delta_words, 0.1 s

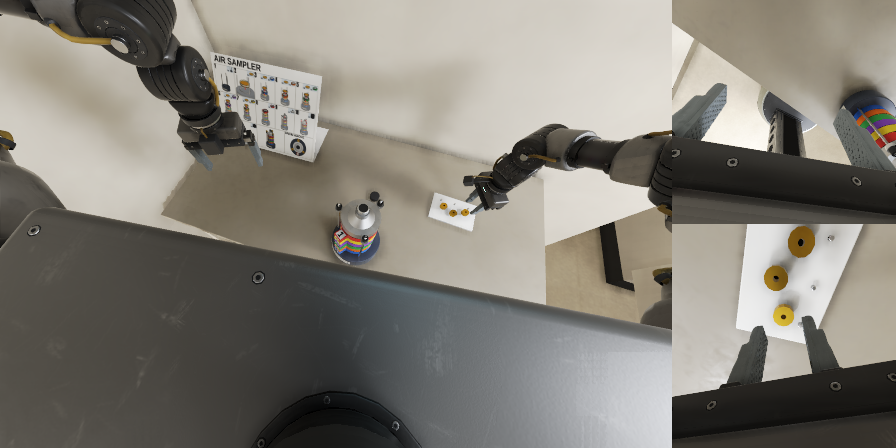R 468 680 362, 0 100 0, -10 0 100, 37. L -245 434 348, 0 100 0, 99 0 10, 110. Base. Camera 751, 0 92 40, 100 0 0

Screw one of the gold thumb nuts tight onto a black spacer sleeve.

R right 2 down 22 near 1 tipaway 0 L right 0 B500500500
